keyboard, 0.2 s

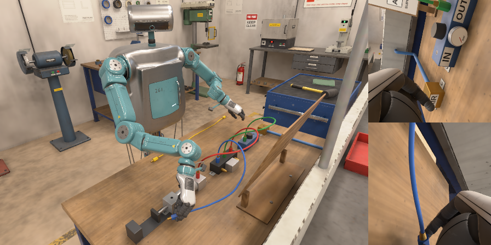R -36 614 547, -46 88 -14, 26 -2 -97, 4, tips 14 33 124, 16 59 125, 7 45 63. L 316 568 1219, 42 81 41, -74 4 68, 18, tips 15 -24 124, 15 -71 125, 6 -43 74. Base. Camera 653, -1 44 90, 100 2 0

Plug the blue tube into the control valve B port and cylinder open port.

R> a1 r12 i2 l7 x4 thumb 0 1 0 index 0 -1 0 L> x1
